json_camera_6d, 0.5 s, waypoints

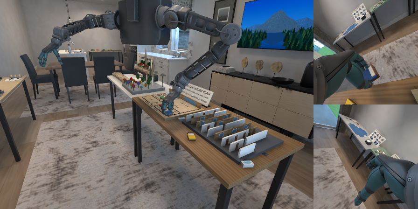R -702 -274 1085, -2 93 37, -53 30 -79, 96, tips 15 -12 123, 21 106 124, 4 106 125, -13 107 122. L 71 46 1022, -2 93 36, 73 -24 65, 35, tips 15 -19 125, 24 -69 125, 7 -69 125, -10 -43 56. Base. Camera 1366, 2 -93 -37
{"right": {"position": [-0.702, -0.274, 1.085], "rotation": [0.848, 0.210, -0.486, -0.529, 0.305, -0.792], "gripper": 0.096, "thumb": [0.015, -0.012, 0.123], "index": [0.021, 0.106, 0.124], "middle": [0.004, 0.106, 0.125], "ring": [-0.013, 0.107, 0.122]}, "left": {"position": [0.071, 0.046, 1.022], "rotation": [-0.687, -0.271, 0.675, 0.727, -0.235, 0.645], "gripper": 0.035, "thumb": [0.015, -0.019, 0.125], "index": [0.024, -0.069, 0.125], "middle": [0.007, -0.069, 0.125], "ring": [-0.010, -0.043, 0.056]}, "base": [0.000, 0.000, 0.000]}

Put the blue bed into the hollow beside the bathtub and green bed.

{"right": {"position": [-0.702, -0.274, 1.085], "rotation": [0.848, 0.209, -0.486, -0.529, 0.305, -0.792], "gripper": 0.096, "thumb": [0.015, -0.012, 0.123], "index": [0.021, 0.106, 0.124], "middle": [0.004, 0.106, 0.125], "ring": [-0.013, 0.107, 0.122]}, "left": {"position": [-0.006, -0.012, 1.165], "rotation": [-0.177, -0.366, 0.914, 0.984, -0.048, 0.172], "gripper": 0.020, "thumb": [0.017, -0.035, 0.122], "index": [0.023, -0.062, 0.124], "middle": [0.006, -0.061, 0.123], "ring": [-0.010, -0.042, 0.056]}, "base": [0.000, 0.000, 0.000]}
